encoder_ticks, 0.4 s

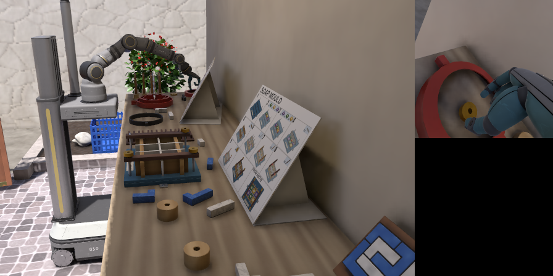R joints -32 52 -20 66 14 28 5, 647 208 43, 0 0 -100, 99 16 0, 25, tips 12 14 104, 13 65 105, 5 36 62. Torso joints 535. Base. Camera 282 -2080 490, 18 93 -32, 98 -19 0
1686,2640,1820,2794,2209,2370,2102,25,12,14,104,13,65,105,5,36,62,535,0,0,2048

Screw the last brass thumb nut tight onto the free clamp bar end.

1695,2666,1832,2805,2214,2333,2096,25,12,13,104,13,66,105,5,37,62,535,0,0,2048
